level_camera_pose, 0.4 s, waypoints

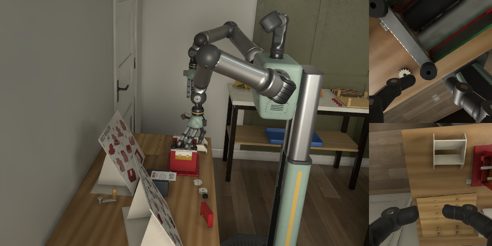R 79 601 2093, 0 100 0, -3 0 -100, 27, tips 0 -23 129, 23 102 129, 0 21 130, -23 102 129. L 99 740 1709, 2 100 0, 67 -1 75, 39, tips 0 29 145, 23 -102 129, 0 -27 147, -23 -103 129. Base. Camera 909, 2 35 94, 100 -6 0
R520650773500600500497500400027t500500500i500500500m500500500r500500500 L525685677502600500567499575039t500500500i500500500m500500500r500500500 B500500500

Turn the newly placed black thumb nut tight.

Ri500499501r500499501 L524684678502600500566499575039
